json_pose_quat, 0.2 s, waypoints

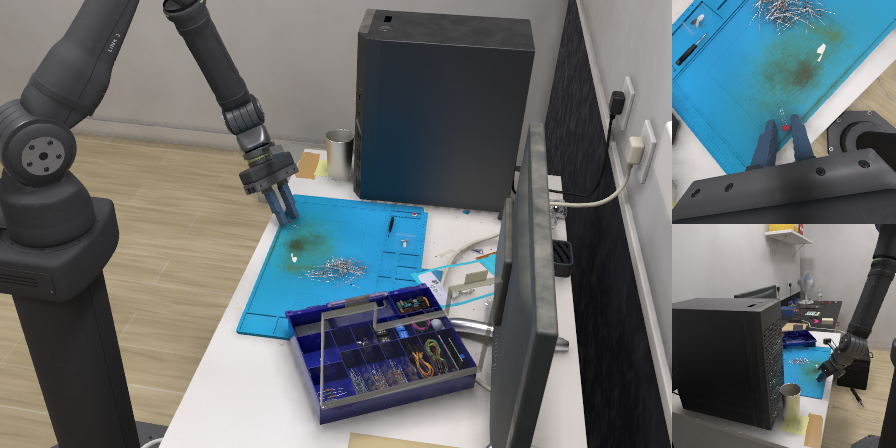R 399 232 770, 46 -29 -84, -53 -85 0, 21. Camera 734 -980 1618, -16 81 -57, 98 20 1
{"arm": {"position": [0.399, 0.232, 0.770], "rotation": [0.077, 0.921, -0.265, 0.273], "gripper": 0.021}}

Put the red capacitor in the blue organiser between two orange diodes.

{"arm": {"gripper": 0.008}}
